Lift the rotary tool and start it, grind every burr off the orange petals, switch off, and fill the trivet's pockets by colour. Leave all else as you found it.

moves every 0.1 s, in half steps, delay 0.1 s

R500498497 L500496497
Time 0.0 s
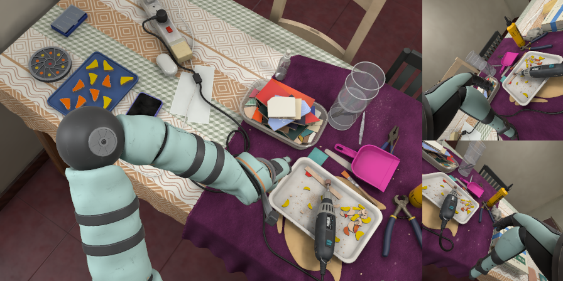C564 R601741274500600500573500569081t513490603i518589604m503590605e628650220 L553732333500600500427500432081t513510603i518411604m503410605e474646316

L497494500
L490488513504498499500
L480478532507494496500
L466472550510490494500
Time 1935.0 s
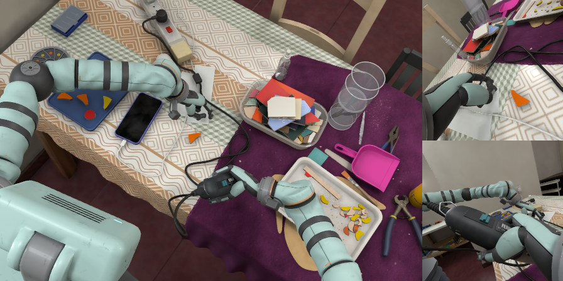C564 R522752337412536469464491593014t512514606i521547604m505532591e578712263 L510781398489597476408481465000t528434579i524408602m505466554e422721384

L482500500487554498500
L482500500487554498500
L482500500487554498500
L480498498487554498500
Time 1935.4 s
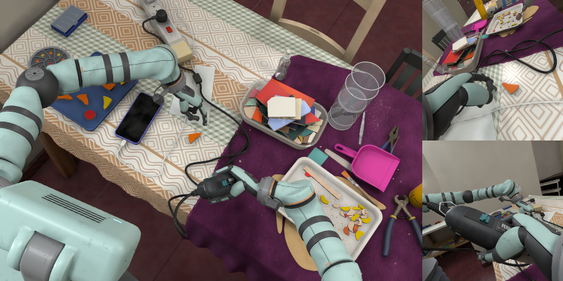C564 R522752337412536469464491593014t512514606i521547604m505532591e578712263 L507781399482595473402482502000t528434579i524408602m505466554e425725383

L482498497489552499500
L483498499489548499500
L487498498492536499500
L492496496496522501500
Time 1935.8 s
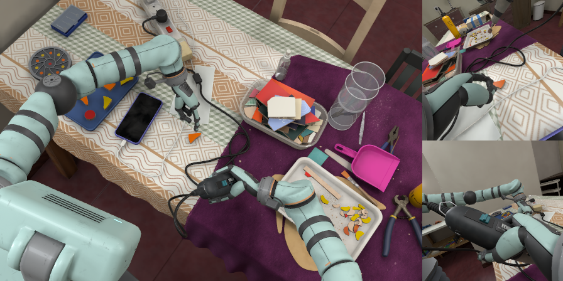C564 R522752337412536469464491593014t512514606i521547604m505532591e578711263 L503782399473592473410486541000t528434579i524408602m505466554e436728381

L495496497498510501500
hold
hold
hold
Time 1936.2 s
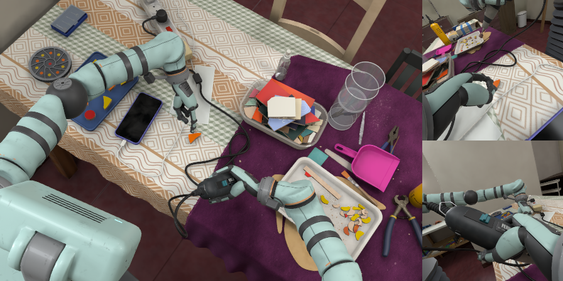C564 R522752337412536469464491593014t512514606i521547604m505532591e578711263 L502782399470592474415487550000t528434579i524408602m505466554e440728379

hold
hold
L496494495
hold
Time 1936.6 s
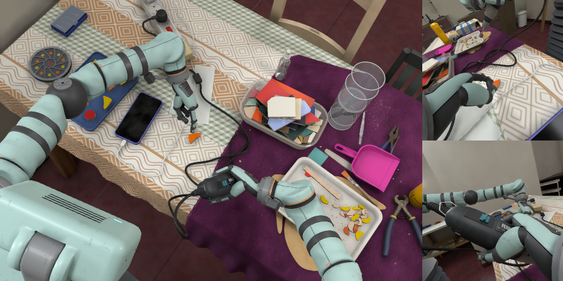C564 R522752337412536469464491593014t512514606i521547604m505532591e578712263 L502782399470592474414486550000t528434579i524408602m505466554e440727380

hold
hold
hold
hold
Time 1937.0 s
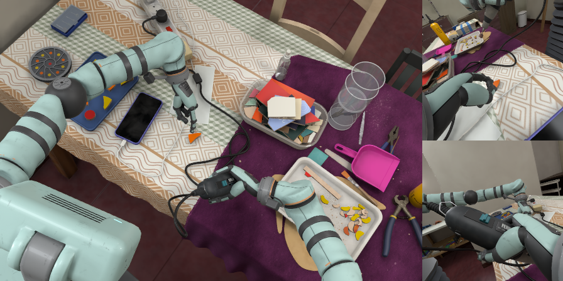C564 R522752337412536469464491593014t512514606i521547604m505532591e578712263 L502782399470592474414486550000t528434579i524408602m505466554e440727380

hold
hold
hold
hold
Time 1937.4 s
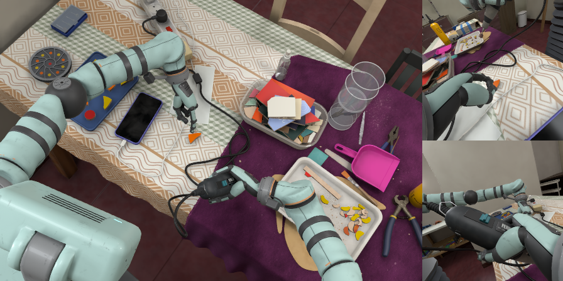C564 R522752337412536469464491593014t512514606i521547604m505532591e578712263 L502782399470592474414486550000t528434579i524408602m505466554e440727380

hold
hold
hold
hold
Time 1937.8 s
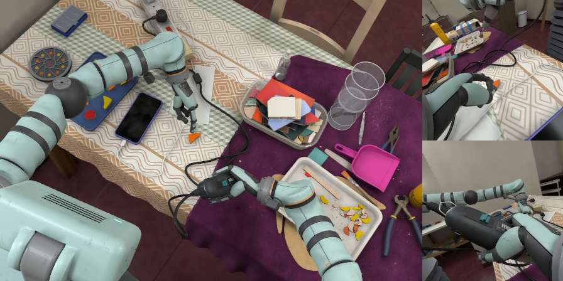C564 R522752337412536469464491593014t512514606i521547604m505532591e578712263 L502782399470592474414486550000t528434579i524408602m505466554e440727380

R495496504502502499500 L499504496
R488496510502504499500 L499514496
R480498520500506500500 L498518494
R474500528501510502500 L498516494
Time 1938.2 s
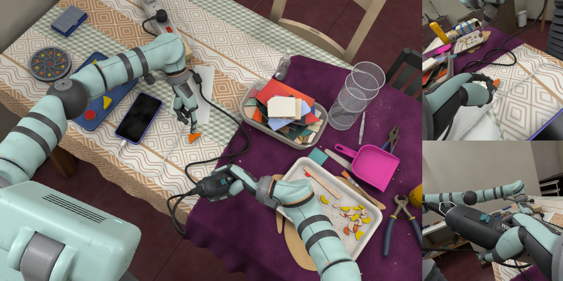C564 R520752339411536471466490593014t512514606i521547604m505532591e577712265 L502784399470592474414486550000t528434579i524408602m505466554e441729379

R469500532503512500500 L497514497
R468500533504510502500 L497512497
R467502536504510502500 L498514494i498501501
R469504537501512502500 L498516494i497502501
